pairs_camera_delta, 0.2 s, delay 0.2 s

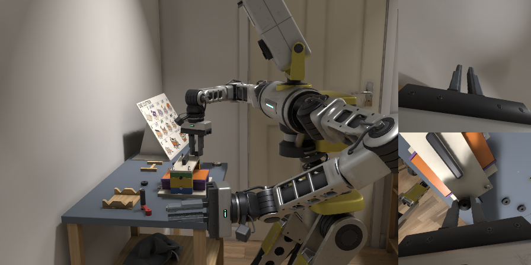R -10 75 1514, 3 98 21, -84 -9 53, 25. L -54 169 839, -99 5 -11, -2 -98 -21, 13. Base. Camera 511, -2 -98 -21

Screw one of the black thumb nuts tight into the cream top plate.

R: position x=-2 y=-2 z=+1 rotation rx=+1.5 ry=+55.2 rz=+12.1 grip=-10 | L: position x=+0 y=+0 z=+0 | base forward=+0 left=+0 turn_left=+0.0
